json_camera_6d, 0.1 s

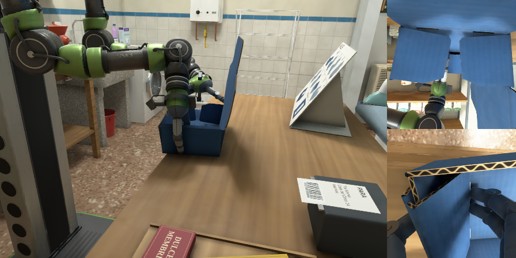R -32 41 766, 7 93 36, 10 -36 93, 37, tips 0 -24 144, 12 30 146, -12 29 146. L 14 -83 964, -10 72 -68, 99 4 -10, 126, tips 0 103 127, 12 -101 129, -12 -102 129. Base. Camera 1206, 3 -93 -37
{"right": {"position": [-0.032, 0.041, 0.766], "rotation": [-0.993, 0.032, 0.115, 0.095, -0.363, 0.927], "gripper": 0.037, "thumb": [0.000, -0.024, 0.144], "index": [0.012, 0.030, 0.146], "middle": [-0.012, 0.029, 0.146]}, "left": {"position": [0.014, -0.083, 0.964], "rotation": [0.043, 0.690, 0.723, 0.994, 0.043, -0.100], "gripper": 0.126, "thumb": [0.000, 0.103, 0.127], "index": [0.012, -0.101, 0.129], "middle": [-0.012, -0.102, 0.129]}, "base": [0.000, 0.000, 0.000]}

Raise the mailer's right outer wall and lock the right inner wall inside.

{"right": {"position": [-0.032, 0.043, 0.766], "rotation": [-0.993, 0.033, 0.117, 0.097, -0.366, 0.926], "gripper": 0.023, "thumb": [0.000, -0.018, 0.143], "index": [0.012, 0.022, 0.144], "middle": [-0.012, 0.021, 0.144]}, "left": {"position": [0.011, -0.063, 0.945], "rotation": [0.036, 0.684, 0.728, 0.995, 0.042, -0.089], "gripper": 0.126, "thumb": [0.000, 0.102, 0.128], "index": [0.012, -0.102, 0.129], "middle": [-0.012, -0.102, 0.129]}, "base": [0.000, 0.000, 0.000]}
